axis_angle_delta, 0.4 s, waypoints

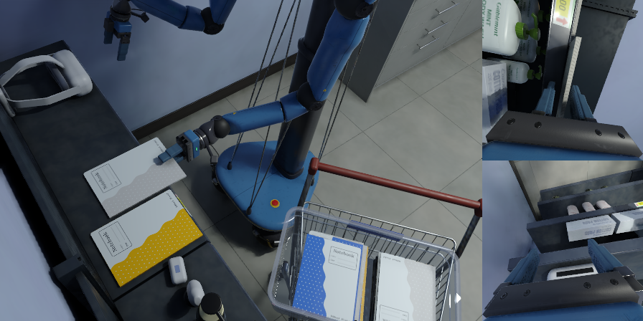R 532 -390 1088, 34 0 -94, 0 100 0, 94. L 617 93 1030, 100 9 0, 0 -1 100, 32. Camera 897 768 2095, -37 -42 -83, -81 59 6

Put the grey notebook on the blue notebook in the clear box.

right position: 0.0 0.0 0.0
left position: 0.0 0.0 0.1; rotation: -0.13 -0.29 0.95 0.5; gripper: 0.0
